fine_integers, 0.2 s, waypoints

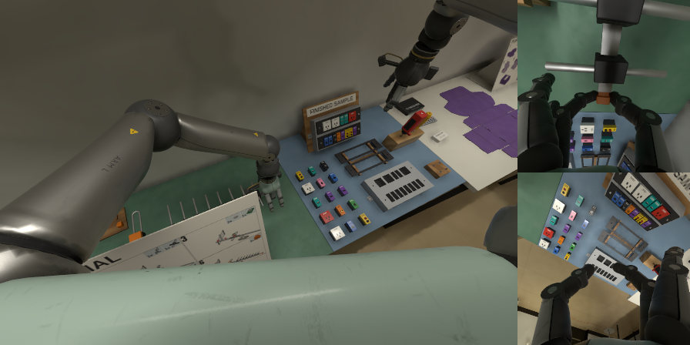R 632 -481 414, 0 0 -100, 86 -51 0, 27, tips 0 -23 145, 23 93 137, 0 21 146, -23 102 129. L 478 -71 110, 9 -5 -99, 93 37 6, 13, tips 0 16 144, 23 -77 145, 0 -15 146, -23 -78 145. Base. Camera 126 -9 847, 52 -3 -86, -7 -100 0
63161,-48050,41416,27250,15591,-17,2672,0,-2300,14461,2303,9276,13730,0,2142,14647,-2303,10223,12927,47809,-7081,11001,17115,25122,113,1260,0,1570,14379,2303,-7748,14533,0,-1460,14550,-2303,-7774,14519,0,0,0

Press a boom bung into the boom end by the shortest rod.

63110,-47975,41477,27235,15585,-18,2682,0,-2310,14455,2303,9740,13312,0,2131,14650,-2303,10229,12921,48006,-6792,11105,17110,25159,166,0,0,-1652,12438,2303,-7789,14557,0,3259,10960,-2303,-7698,14498,2,8,4
